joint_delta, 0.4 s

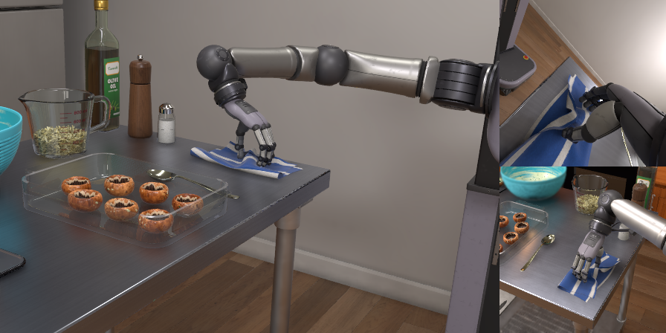R joints 107 77 75 57 -49 -100 -97, 426 -454 947, 0 3 -100, 15 99 3, 53, tips 13 7 104, 18 72 105, 3 72 105, -11 72 102. Torso joints 711. Camera 1538 162 1328, -83 -47 -30, -50 86 5

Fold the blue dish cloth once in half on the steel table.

R497502498502501505498502t500499500i500501500m500502500r500502500
